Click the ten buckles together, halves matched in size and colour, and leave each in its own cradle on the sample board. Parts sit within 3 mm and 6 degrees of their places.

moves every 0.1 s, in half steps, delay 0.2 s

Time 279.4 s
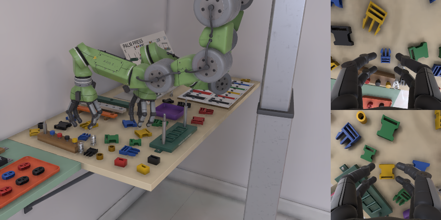C522 R481649593486599492451500587047t518469647i518531647m482531647r482469647e554617627 L430649585500600500596500471042t518529647i518471647m482471647r482528647e500592554

R501552502 L503550501
R499538503 L501536502
R501522502 L502522499
hold
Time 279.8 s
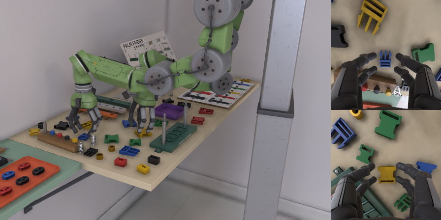C522 R480657593487599492451500587047t518469647i518531647m482531647r482469647e557618628 L430658585500600500596500471042t518529647i518471647m482471647r482528647e500594554

hold
R502498499500500500500
hold
Re497504499
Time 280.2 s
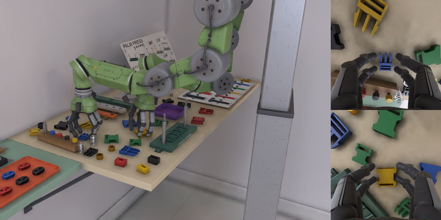C522 R480659593486599492451500587047t518469647i518531647m482531647r482469647e557618628 L430660585500600500596500471042t518529647i518471647m482471647r482528647e501595553

Re500504500
Re500502500
Re500500500
Re500500500
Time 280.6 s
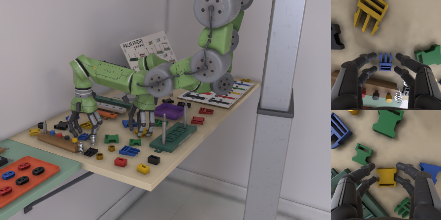C522 R480659593486599492451500587047t518469647i518531647m482531647r482469647e557618628 L430660585500600500596500471042t518529647i518471647m482471647r482528647e501595553

Re500500500
Re500500500
Re500500500
Re500500500
Re500500500
Re500500500
Re500500500
Re500500500
Rt500503500i500498500m500498500r500502500e500502500 Lt500498500i500502500m500502500r500498500
R502502499t500508500i500492500m500492500r500508500e500502500 L503502501t500493500i500505500m500505500r500495500
R502508499t500506500i500489500m500489500r500511500e503500501 L503506501t500490500i500505500m500505500r500495500
Rt500506500i500494500m500494500r500506500e503500501 Lt500495500i500505500m500505500r500495500
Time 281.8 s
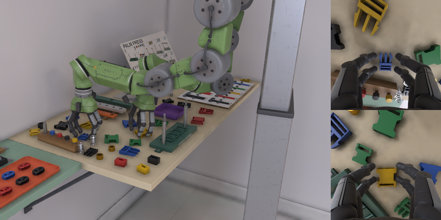C522 R480659593486599492451500587041t518472647i518529647m482529647r482471647e557618628 L430660585500600500596500471037t518527647i518473647m482473647r482527647e501595553

Rt500505500i500495500e500500500 Lt500496500i500505500m500505500r500495500
Rt500506498i500494498m500492497r500508497e500500500 Li500505500m500505500r500495500
Rt500511496i500484494m500482494r500518494e500500500 Lt500495499i500507498m500507498r500493498
R503490501t500514494i500480491m500476491r500524491e497500499 L500496500500510500500t500489496i500514494m500516494r500484494
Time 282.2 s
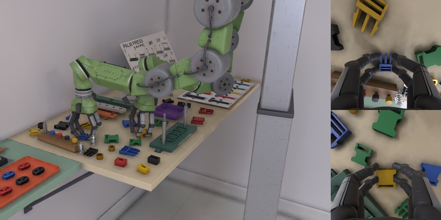C522 R480660593486599492451500587025t518480647i518521647m482524647r482476647e557618628 L430661585500600500596500471025t518520647i518479647m482477647r482522647e501596553

R503474501t500509496i500487494m500480493r500520493e495500498 L501494502500524500500t500486494i500518492m500520491r500480491
R503460509500488500500t500492503i500511505m500499501r500502501e493498498 L500492506500544500500t500489495i500515494m500518493r500482493
R504452524500470500500m500499501e492498501 L501496508498562501500t500490496i500513495m500517494r500483494
R506440549500444500500m500498501e489500504 L499498509498574501500t500496498i500508497m500514495r500485494
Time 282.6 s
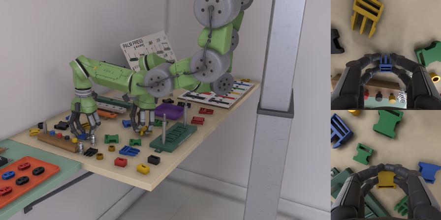C522 R481655594486599492449500586002t518489643i518507641m482521646r482479646e556618628 L430660586500600500589500455011t518513644i518486644m482480646r482521646e500596554

R508428567502422499500e479498505 L499498509500576500500t500497499i500507498r500485495
R510438579502410499500m500496499r500504499 L499500509500562500500m500513496r500486495
R507460582502406499500m500495499 L500502506500544500500t500497499i500506498m500511496r500488496
R510484579501404497500r500505499 L503502501500524500500t500499500i500502499m500505499r500495499
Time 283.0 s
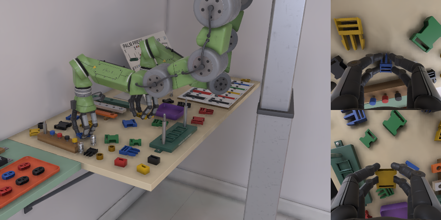C522 R482642606491599486414499551023t518480646i518519647m482523648r482478647e554617629 L429660588500600500556500417011t519513644i518486644m482479646r482521646e499595555

R513496580501404497500m500495499 L504502499t500501500i500499500m500499500r500501500
R512498578501406497500m500494498r500506498e526328508 Le502542499
R510498579501406497500e513344508 Lt500502500i500498500m500498500r500501500e502558499
R512498578504404494500m500493498r500506498 Lt500503500i500497500m500498500r500502500
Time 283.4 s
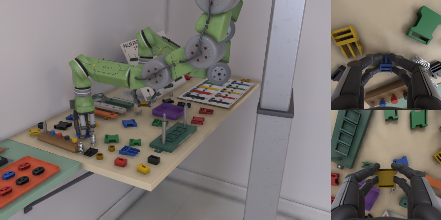C522 R484641623500599483401497486024t518480646i518520647m482522648r482478647e556607632 L429660588500600500547500412012t519513644i518485644m482478646r482523647e498588555

R510490579505402490500m500493498r500507498e486372507 Lt500506501i500494501m500496500r500504500e504544499
R510486579506404487500e480370509 Lt500515502i500488502m500491500r500509500e502524499
R514488578505404484500e482352508 Li500488502m500493500r500507500e500528500
R516482577504404480500m500492497r500508498 L502484499t500510501i500491501r500504500
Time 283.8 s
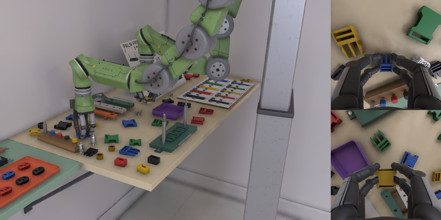C522 R486642639503599490432494427024t518480646i518520647m482522647r482478647e556605633 L429661588500600500547499412025t519521645i518479645m482474646r482527647e499593555

R518480576503404478500 L504472501t500500501i500500501m500502500r500498500
R515494575502404480500m500492497r500509497 L515458512499488504500t500497500m500505500r500495500
R513520574502406487500e477498512 L536452524496470506500t500496500e529482505
R511532562502424495500m500491497e491536510 L564444546491446510500i500503500e546490512
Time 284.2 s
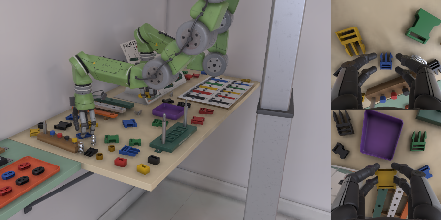C522 R489642656513599499494499400024t518480646i518520647m482522647r482478647e552598635 L430656589499600500550500413038t519527646i518473647m482472646r482529647e500588555

R510530543503446501500r500509497e498548505 L592438564486424513500t500493499i500511497m500510498r500490498e554486522
R506510523503470501500r500510497e498530501 L587440561486426513500t500500501i500502500m500501500r500499500e541482526
R503500509503488501500m500490497 L564460546490446508500i500498500e516528528
L532478525494470502500t500503501r500503501
